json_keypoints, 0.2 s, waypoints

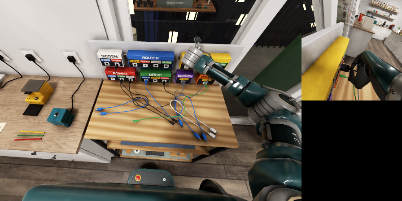R 623 -293 178, 36 -21 -91, -14 -98 17, 0, tips 15 38 107, 19 52 109, 7 44 63, -10 43 56, -22 42 51. Base. Head 3 57. Camera 125 -1 665, 54 3 -84, 5 -100 0
{"arm": {"points": [579.3, -268.1, 287.0, 624.3, -283.5, 176.3, 621.5, -303.0, 179.7], "thumb": [15.3, 37.9, 107.4], "index": [18.9, 52.4, 108.7], "middle": [6.9, 44.4, 63.4], "ring": [-9.9, 42.9, 55.9], "little": [-21.7, 42.1, 51.3]}, "base": [0.0, 0.0, 0.000], "head": [0.050, 1.001]}

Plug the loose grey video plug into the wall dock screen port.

{"arm": {"points": [576.6, -267.6, 289.1, 622.0, -280.4, 178.1, 618.5, -305.1, 182.3], "thumb": [17.3, 29.9, 107.4], "index": [17.9, 63.4, 107.7], "middle": [5.9, 43.4, 72.4], "ring": [-9.9, 40.9, 64.9], "little": [-20.7, 40.0, 58.3]}, "base": [-0.1, 0.0, 0.000], "head": [0.048, 1.000]}
